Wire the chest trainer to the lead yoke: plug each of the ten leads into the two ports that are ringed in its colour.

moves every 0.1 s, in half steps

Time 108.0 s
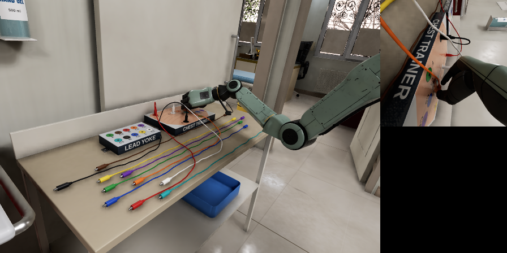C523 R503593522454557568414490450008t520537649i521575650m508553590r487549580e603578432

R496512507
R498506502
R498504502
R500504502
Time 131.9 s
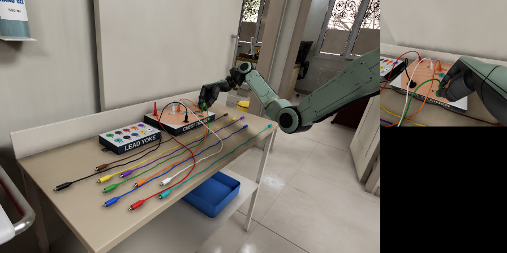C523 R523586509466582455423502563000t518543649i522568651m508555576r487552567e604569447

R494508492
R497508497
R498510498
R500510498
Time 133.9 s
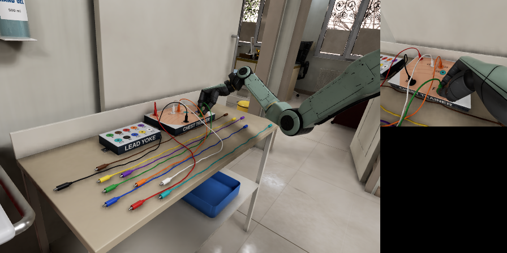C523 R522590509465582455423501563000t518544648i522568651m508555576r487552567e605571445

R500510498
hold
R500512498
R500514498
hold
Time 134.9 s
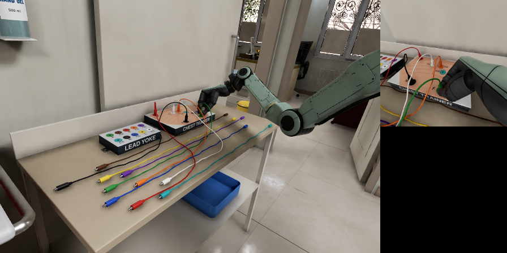C523 R522591509465582455423501563000t518544648i522568651m508555576r487552567e605571445

R500508498498500498500t501516495i503483494
R501504496t500506498i501494498
R501504496t500499500i500501500
R500502498
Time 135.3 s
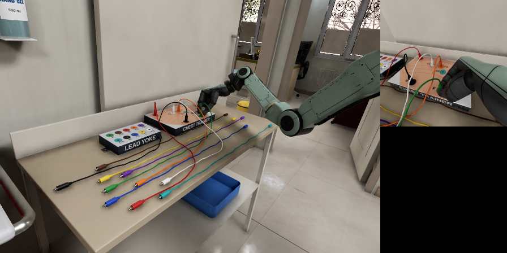C523 R522591508465582455423502563000t518543649i521570651m508555576r487552567e605571445

R504498501
R507490506t501499500i500500499
R512478509502500498500t500497500i499501499
R522470511505500497500t500493500i499507499m500499503r500499503
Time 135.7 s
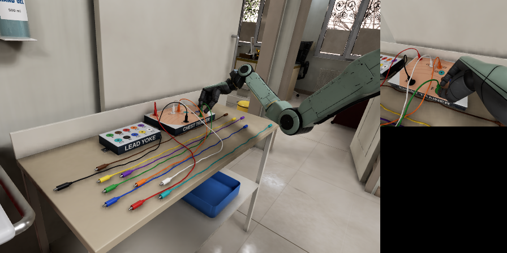C523 R524589510466583455423502563002t518542649i521570651m508555576r487552567e605570446

R540460513510502492500t501494500m500500505r500499506
R559454511517502488500t501497500i499504500m500498508r500499506
R575456503527500482500m500500505r500499507
R590464492534502475500i500499500m500498505r500499506
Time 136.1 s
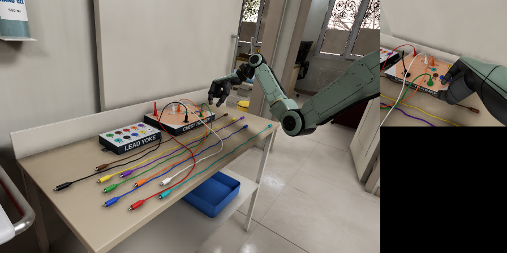C523 R536580512473591468424500565009t519537649i520577650m508553584r487550575e608571446

R598472485540504470500m500499504r500498505
R599482480541504466500m500499504
R600490476543504465500i500499500
R602500474545504463500m500501502
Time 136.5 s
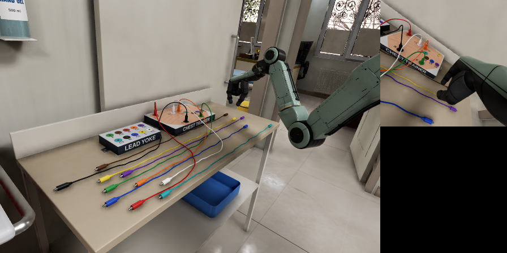C523 R562576509498600504426496568008t519537649i521576650m508552588r487548579e612579436

R602508474546506459500
R600516476546506459500
R591524478546506461500
R582532482541508462500
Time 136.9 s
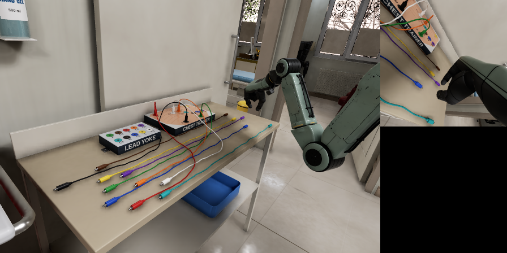C523 R585579505526589537429492570009t519537649i521576650m508553589r487548579e620588415

R577540487539508464500
R569552493539508466500
R564562500539508466500
R548560505531506472500
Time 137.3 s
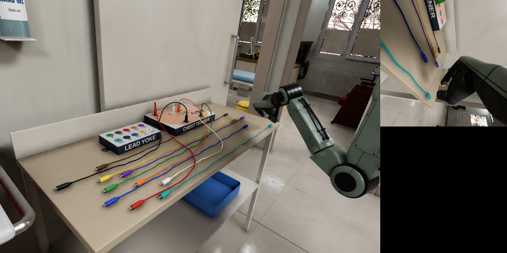C523 R600590505549567556431490572009t519537649i521576650m508553589r487548579e631592391

R531552507521504480500
R517538508513502487500
R507528506508500492500
R502516500
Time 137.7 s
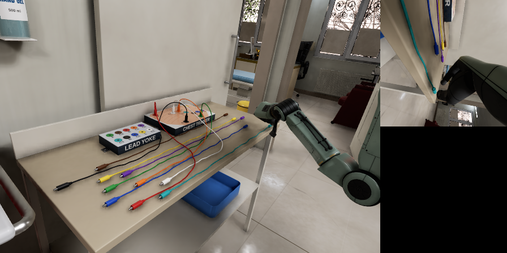C523 R604596507555557561431490572009t519537649i521576650m508553589r487548579e636592383

hold
R500500500
hold
R500500502502500500500
hold
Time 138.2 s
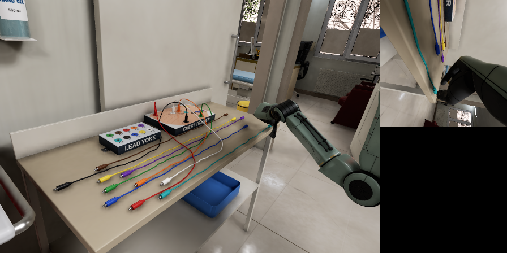C523 R604597507555557561431489572009t519537649i521576650m508553589r487548579e636592382

R503504503t501498500i500503500
R514514511t501497500
R521522517t500497500
R520524519
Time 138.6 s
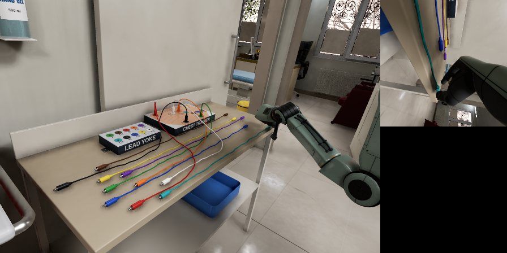C523 R607600509555557561431489572012t520534649i521578650m508553589r487548579e636592382

R515520514
R510514509
R505508505
hold
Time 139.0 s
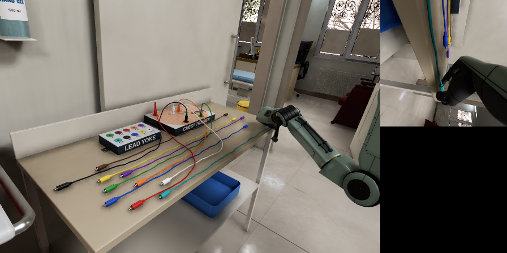C523 R609603512555557561431489572013t519533649i521578650m508553589r487548579e636592381

hold
R497502503t500502500i500498500
R495502505t500505500i500495500
Rt500501500i500494500
Ri501494500
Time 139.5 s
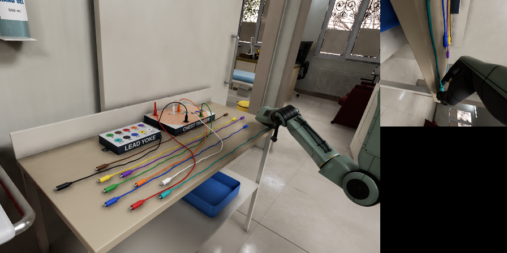C523 R609603512555556561431489572011t518534649i521575651m508553589r487548579e636592382

R500502502i501493500
Ri501492500
Ri501491499
Rt502503500
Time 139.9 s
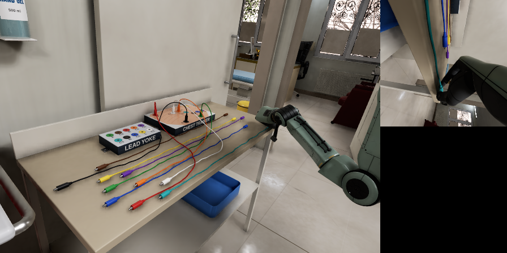C523 R608603513555556562431489572009t518533649i521569652m508553589r487548579e635592382

Rt502508499i502491497m500500499r500501499
Rt502512498i502488496m500499496r500500497
Rt502513497i502486495r500500496
Rm500500496
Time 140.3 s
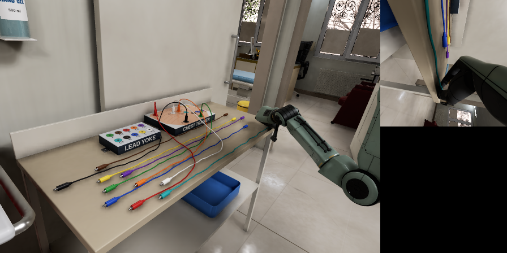C523 R608602513555556562431489572002t518538648i522565650m508552587r487548577e635592382

Rm500500496r500500497
Rm500500496r500500497
Rm500500496r500500497
Rm500500496r500501497
